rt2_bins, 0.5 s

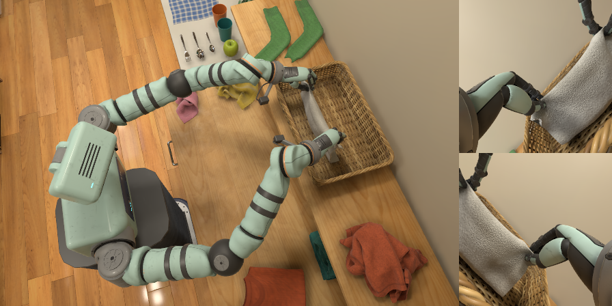R 735 -102 1291, 54 11 -83, 82 17 55, 1, tips 15 31 104, 17 46 106, 5 43 106. L 736 81 1290, 54 -12 -83, -81 18 -55, 0, tips 14 -31 104, 18 -45 106, 4 -42 106. Base. Camera 373 -385 2130, 8 37 -93, 96 -29 -4

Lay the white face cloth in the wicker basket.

0 107 128 113 123 149 127 255 128 128 128 128 128 128 128 128 128 108 128 113 133 149 129 255 128 128 128 128 128 128 128 128 128 128 128 128
